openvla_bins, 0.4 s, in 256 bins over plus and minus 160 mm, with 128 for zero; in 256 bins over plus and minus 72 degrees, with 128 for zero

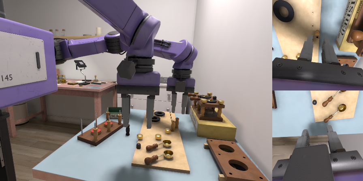R 4 76 366, -2 98 20, 100 4 -9, 45. L 161 73 565, -3 98 20, 95 8 -29, 25. Base. Camera 263, 2 -98 -20

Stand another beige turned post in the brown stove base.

128 128 128 128 128 128 123 127 150 133 128 128 128 67 128 128 128
